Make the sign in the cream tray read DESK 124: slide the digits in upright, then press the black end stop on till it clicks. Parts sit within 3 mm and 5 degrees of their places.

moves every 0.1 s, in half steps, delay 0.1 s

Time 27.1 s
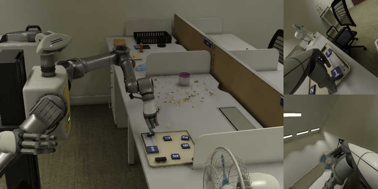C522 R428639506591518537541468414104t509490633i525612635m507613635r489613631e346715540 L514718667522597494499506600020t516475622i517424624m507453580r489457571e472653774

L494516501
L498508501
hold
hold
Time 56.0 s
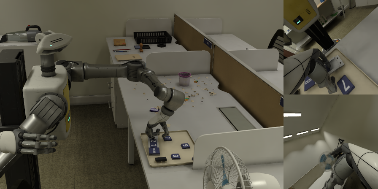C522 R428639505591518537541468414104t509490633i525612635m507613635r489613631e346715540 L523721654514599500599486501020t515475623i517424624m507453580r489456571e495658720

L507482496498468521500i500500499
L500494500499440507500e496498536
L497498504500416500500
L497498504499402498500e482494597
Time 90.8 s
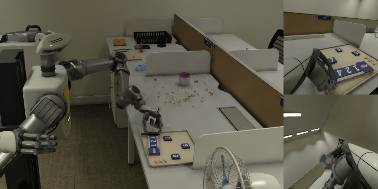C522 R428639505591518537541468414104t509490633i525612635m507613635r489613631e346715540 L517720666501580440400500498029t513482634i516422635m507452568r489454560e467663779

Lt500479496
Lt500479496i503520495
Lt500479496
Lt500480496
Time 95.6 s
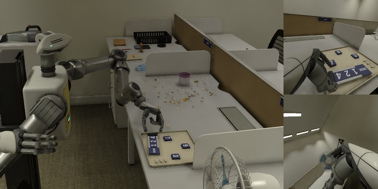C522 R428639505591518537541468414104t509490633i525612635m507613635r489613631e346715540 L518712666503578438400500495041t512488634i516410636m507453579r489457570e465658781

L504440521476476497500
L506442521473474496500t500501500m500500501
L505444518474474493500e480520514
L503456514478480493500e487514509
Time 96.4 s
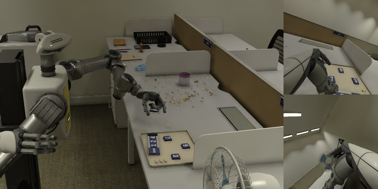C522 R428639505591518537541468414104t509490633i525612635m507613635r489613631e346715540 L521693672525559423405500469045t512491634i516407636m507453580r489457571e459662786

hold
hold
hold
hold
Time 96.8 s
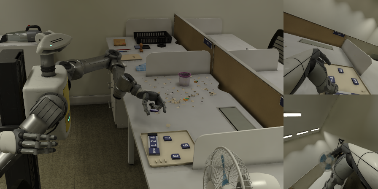C522 R428639505591518537541468414104t509490633i525612635m507613635r489613631e346715540 L521693672525559423405500469045t512491634i516407636m507453580r489457571e459662786

hold
hold
hold
hold
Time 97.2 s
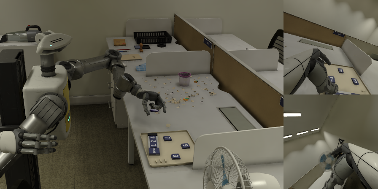C522 R428639505591518537541468414104t509490633i525612635m507613635r489613631e346715540 L521693672525559423405500469045t512491634i516407636m507453580r489457571e459662786

done
